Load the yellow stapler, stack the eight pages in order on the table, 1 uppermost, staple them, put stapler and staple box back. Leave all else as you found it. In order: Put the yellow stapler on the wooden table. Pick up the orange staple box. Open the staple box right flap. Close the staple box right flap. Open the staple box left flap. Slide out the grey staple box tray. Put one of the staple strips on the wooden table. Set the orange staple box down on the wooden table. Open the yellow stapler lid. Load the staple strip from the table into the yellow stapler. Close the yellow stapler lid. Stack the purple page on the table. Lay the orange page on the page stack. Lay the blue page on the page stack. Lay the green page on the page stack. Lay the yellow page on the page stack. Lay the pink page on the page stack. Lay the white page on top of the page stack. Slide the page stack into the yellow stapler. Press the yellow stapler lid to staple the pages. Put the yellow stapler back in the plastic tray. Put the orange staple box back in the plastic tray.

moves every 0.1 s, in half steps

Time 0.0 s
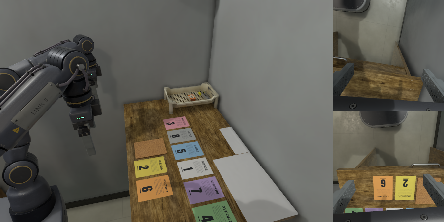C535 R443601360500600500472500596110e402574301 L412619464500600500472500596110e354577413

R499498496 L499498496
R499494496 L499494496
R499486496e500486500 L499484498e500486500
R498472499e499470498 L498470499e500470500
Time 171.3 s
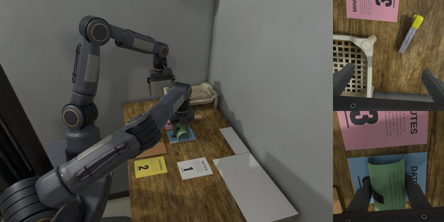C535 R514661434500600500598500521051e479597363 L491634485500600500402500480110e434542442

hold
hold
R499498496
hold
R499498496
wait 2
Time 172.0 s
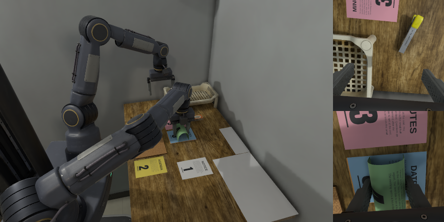C535 R514661433500600500598500521051e480597363 L491634485500600500402500480110e434542442

R497500497502500499540
R497500497502500499540
R497500497500500500540
R498502499500500500540
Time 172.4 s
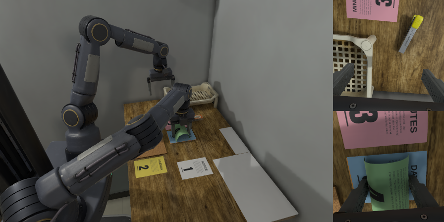C535 R514662433500600500598500521072e480597362 L491634485500600500402500480110e434542442

R498504499500500500538
hold
hold
R498500499
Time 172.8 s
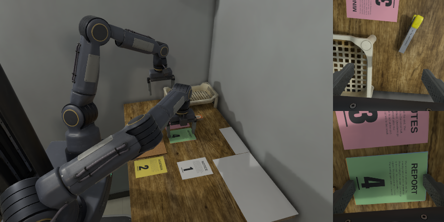C535 R514662433500600500598500521110e480597362 L491634485500600500402500480110e434542442

hold
R498498499
R498488499
R498480499
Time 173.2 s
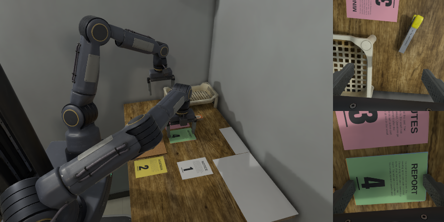C535 R514662433500600500598500521110e480597362 L491634485500600500402500480110e434542442

R497484497
hold
hold
R499498498
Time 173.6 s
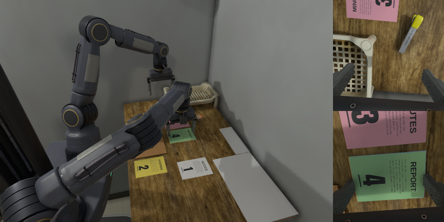C535 R514660433500600500598500521110e480596362 L491634485500600500402500480110e434542442

hold
hold
R491484488
R481470474
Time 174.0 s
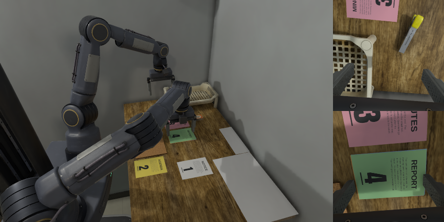C535 R513658432500600500598500521110e480595361 L491634486500600500402500480110e434542442

R464474452
R448488431 L500498494
R439496421 L511498478
R439498421 L524500460
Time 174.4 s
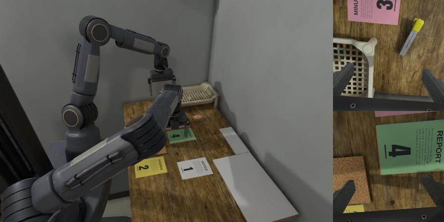C535 R502656418501600500598499521110e483585345 L493634483500600500402500480110e434542441

R439500419 L538502442
R439500419 L547502429
R439498419 L552510424
R439498419 L549522427
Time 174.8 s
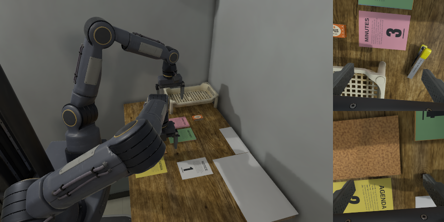C535 R489656400501600501598499521110e482576327 L503636468500600500402500480110e439543436

R440500423 L538544440
R443504428 L527564453
R459516449 L514580469
R478526473 L507582481
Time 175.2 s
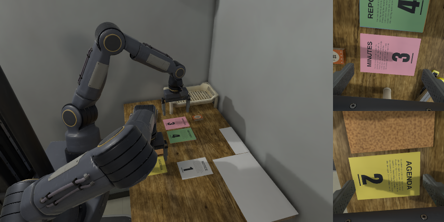C535 R480658387500600501598499521110e479570315 L509651459500600500402500480110e449547431

R491520490 L503568489
L500550494
L497524497
L498504499
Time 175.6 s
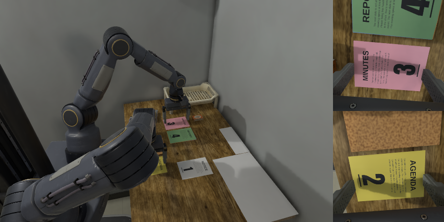C535 R479660386500600500598500521110e479571314 L509660458500600500402500480110e455551431

hold
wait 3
R498500501
hold
hold
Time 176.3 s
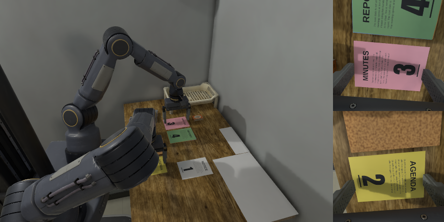C535 R479660387500600500598500521110e479571315 L509660458500600500402500480110e455551431

hold
R498506499 L496508499
R498514501 L494516500
R500516500 L496516499
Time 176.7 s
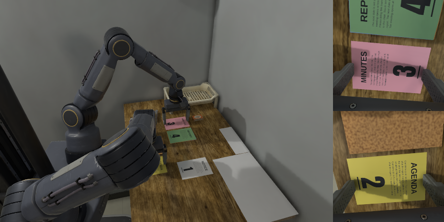C535 R479663387500600500598500521110e480572315 L509662458500600500402500480110e456551431

R499512498 L498512499
R498508499 L498510499
R498508499 L498508499
hold
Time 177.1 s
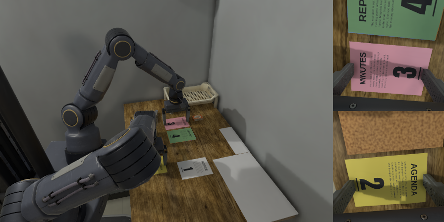C535 R479663387500600500598500521110e480572316 L509663458500600500402500480110e457552432

hold
R498508499499502498490 L498508499500500500490
R498508499499500498490 L498508499500500500490
R498508499500500500490 L498508499500500500490
hold
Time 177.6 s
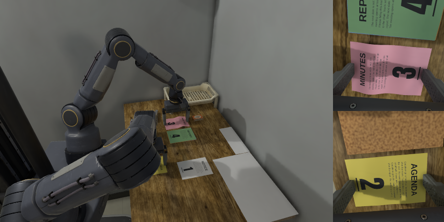C535 R479663387500600500598500520108e480572316 L509663458500600500402500480102e457552432

R498508499499500498490 L498508499500500500490
R498508499499500498490 L498508499500500500490
R498508499500500500490 L498508499500500500490
R499508498502500499490 L498508499500500500490
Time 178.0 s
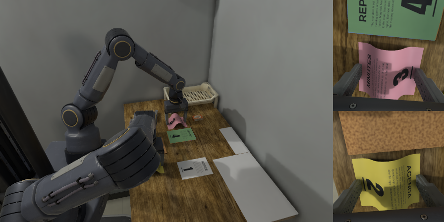C535 R479663387500600500598500520088e480572316 L509663458500600500402500480083e457552432

L498508499500500500497
R499508498499500498497
hold
hold
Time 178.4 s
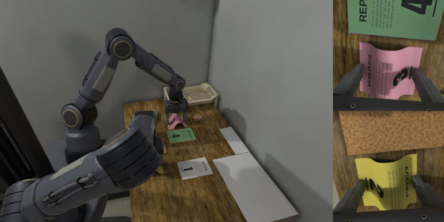C535 R479663387500600500598500520078e480572316 L509663458500600500402500480080e457552432

R499506498 L498504499
R499498498 L498498499
R499492498 L498492499
R498488501500500500503 L498488499
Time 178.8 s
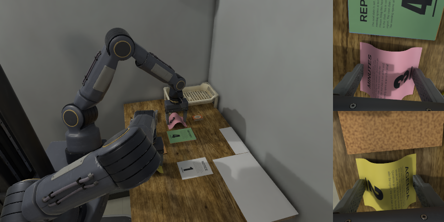C535 R479663387500600500598500520078e480572316 L509663458500600500402500480080e456552431

R496490499 L495488497
hold
L498498499
R499498498499500498497
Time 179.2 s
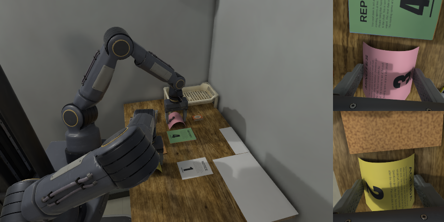C535 R479662387500600500598500520081e480571315 L509662458500600500402500480080e456551431

hold
hold
hold
R498500501
hold
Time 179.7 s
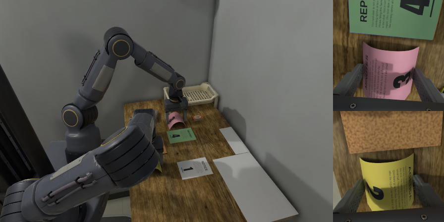C535 R479662387500600500598500520078e479571316 L509662458500600500402500480080e456551431

hold
R498500499502500499503
hold
R499498498500500500500
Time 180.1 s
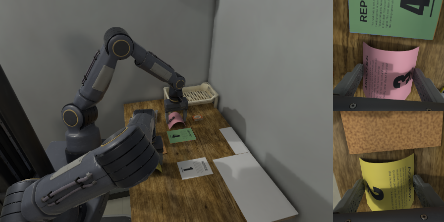C535 R479662387501600500598499520081e479571315 L509662458500600500402500480080e456551431

hold
R498500499500500500497
hold
R498500499500500500490 L498498499500500500490
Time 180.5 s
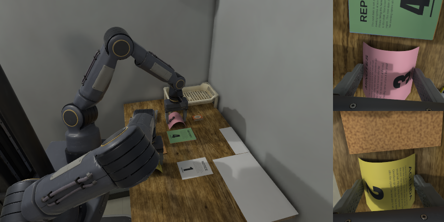C535 R479662387500600500598500520078e479571315 L509662458500600500402500480080e456551431

R499498498500500500490 L498498499500500500490
R499498498500500500490 L500498500500500500490
R498500499500500500490
R498500499500500500490 L498498499500500500490
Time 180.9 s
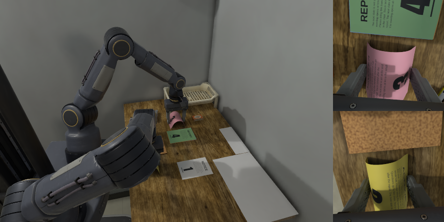C535 R479662387500600500598500520058e479571315 L509662458500600500402500480070e456551431

L498498499500500500490
L498498499502500499490
L498500499502500499490
hold
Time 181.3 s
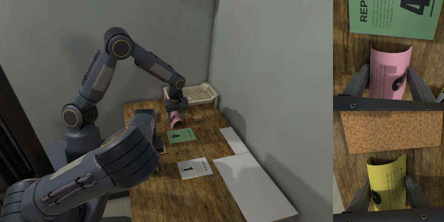C535 R479662387500600500598500520051e479571315 L509662458500600501402500480060e456551431

hold
L498498499499500498497
L498498499499500498490
R498496499 L499496498
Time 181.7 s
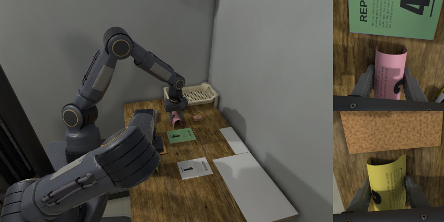C535 R479662387500600500598500520051e479571315 L509662458501600500402501480042e455551431

R498486499 L500482494500500500510
R498474499 L501468487
R498468499 L503470466
R498468501 L508482440
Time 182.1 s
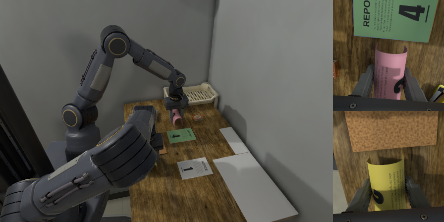C535 R479657387500600500598500520051e478569314 L509657455501600500402501480049e453549430

R499480498 L513494420
L516498413
L514504424
L509510442
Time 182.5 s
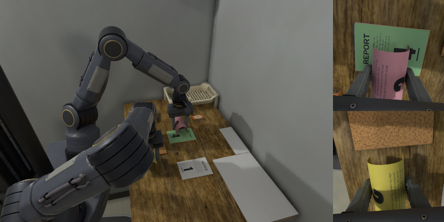C535 R479655387500600500598500520051e477568314 L513657438500600501402500480052e453549421

L506518467
L501524487
L499518496
L498506499
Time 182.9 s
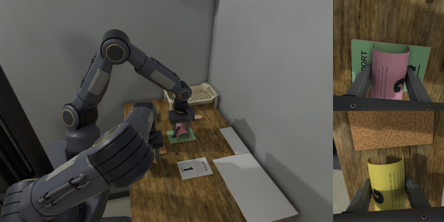C535 R479655387500600500598500520051e477568314 L514661434500600501402500480052e456551419

hold
hold
L498498501500498500540
L498500501500498500540
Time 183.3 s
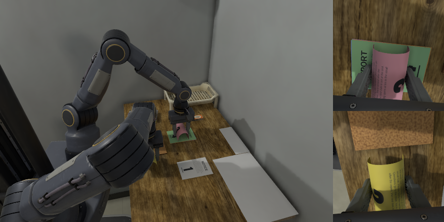C535 R479655387500600500598500520051e477568314 L514661434500600500402500479052e456551419

L500502500500500500540
L499502498500500500540
L498502499500500500540
L498502499500500500536
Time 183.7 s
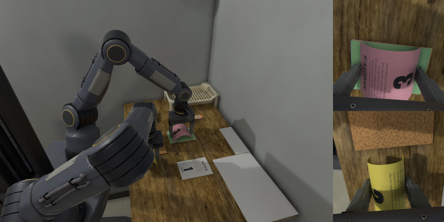C535 R479655387500600500598500520051e477568314 L514662434500600500402500479089e457551419

hold
hold
hold
hold
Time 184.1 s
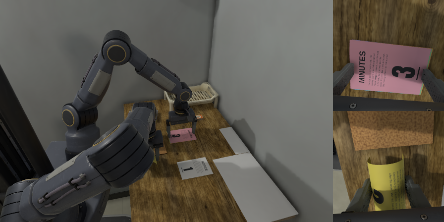C535 R479655387500600500598500520051e477568314 L514662433500600500402500479110e457551419

L498490501
L498482501
L498484499
hold
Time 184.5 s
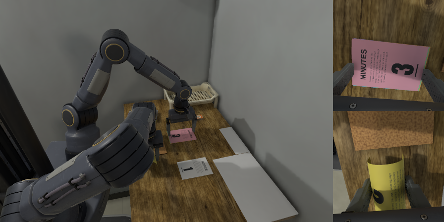C535 R479655387500600500598500520051e477568314 L514660434500600500402500479110e456550419

hold
hold
L496476507500500500460
L493454519500498500460
L483442536500482500460
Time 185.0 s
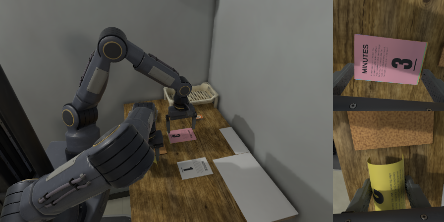C535 R479655387500600500598500520051e477568314 L514656435500600500402500479110e453548420

R499498504 L475444552500466500500
R514498521 L468448567500450500460e470482512
R530498542 L464454574500442500460e474486511
R545500560 L462460575500440500460
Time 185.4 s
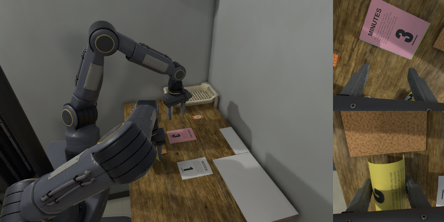C535 R483655391500600500598500520051e479570318 L507644449500600500415500447056e445544423

R556500576 L459462577501440502460
R559498581 L457468578501442502460
R561498581 L457472578500446500500
R561498581 L453478579500450500500
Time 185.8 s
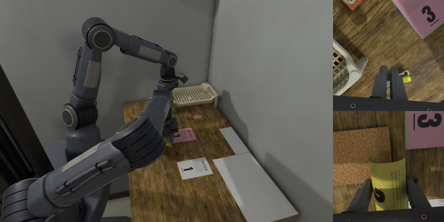C535 R496655409500600500598500520051e483578334 L498637466500600500446500416000e440542427

R559498579 L453484579500454500500
R561498581 L451486580502456499500
R561500579501498498500 L451488580502458501500
R549506565 L460492565501464502500
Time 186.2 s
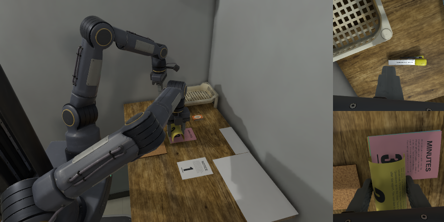C535 R509655427500600500598500520051e482589354 L488634484500600500477500403000e439542432

R535514544 L472494543500476500500
R519526524 L483496521502488499500
R506532507
R499520498
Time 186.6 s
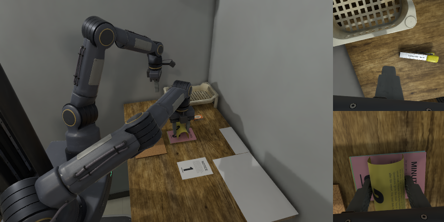C535 R514660433500600500598500521051e479596363 L484634490500600500489500401000e439543434

R499506498 L499498496500500500500
hold
hold
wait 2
R497498497
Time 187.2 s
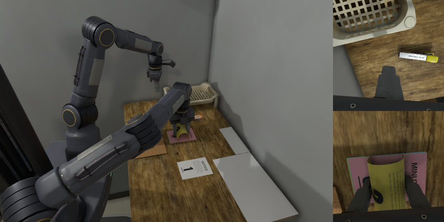C535 R514661433501600500598499521051e480597363 L485634490500600500489500401000e440543434

L499498496
hold
R499496496
hold
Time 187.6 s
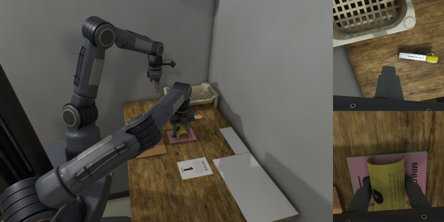C535 R514661433501600500598499521051e480597362 L485634490500600500489500401000e440543434

hold
hold
R498500499500500500540
R496502499500500500540
R496504499500500500540
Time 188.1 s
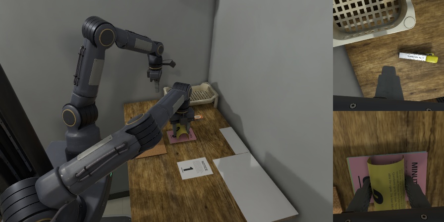C535 R514661433500600500598500521051e480597362 L485634490500600500489500401000e440543434

R498504499500500500540
R499502496500500500540
R499502496500500500540
R498500499500500500531
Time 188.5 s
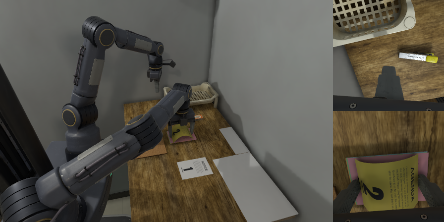C535 R514662433500600500598500521101e480597362 L485634490500600500489500401000e440543434

R498500499
hold
R497498497
R497488497
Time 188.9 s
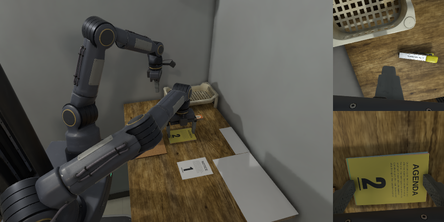C535 R514662433500600500598500521110e480597363 L485634490500600500489500401000e440543434

R498480499
R498484499
hold
hold
hold
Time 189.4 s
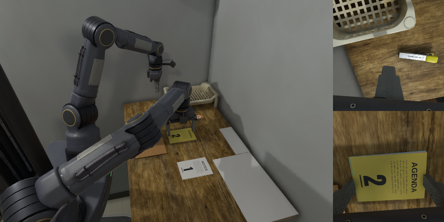C535 R514660433500600500598500521110e479596363 L485634490500600500489500401000e440543434

R504496476
R509494450
R513492424
R513492411
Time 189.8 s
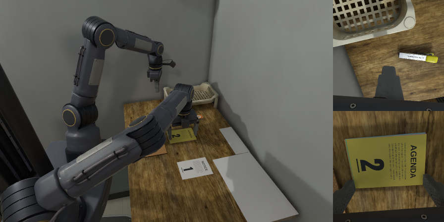C535 R515659426500600500598500521110e483592353 L485634490500600500489500401000e440543434

R517492404
R517492402
R516490400
R517490402
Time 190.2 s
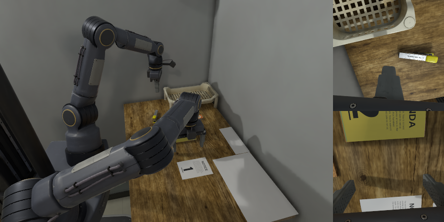C535 R519658406500600500598500521110e487587333 L485634490500600500489500401000e440543434

R517492404500502500500
R515496409
R509510435
R505522464
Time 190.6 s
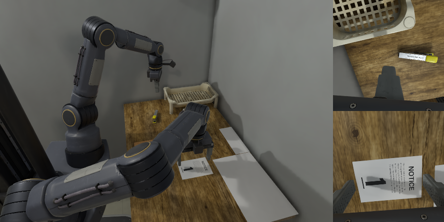C535 R523658385501600500598499520110e487584317 L485634490500600500489500401000e440543434

R500516485
R499504496
hold
hold
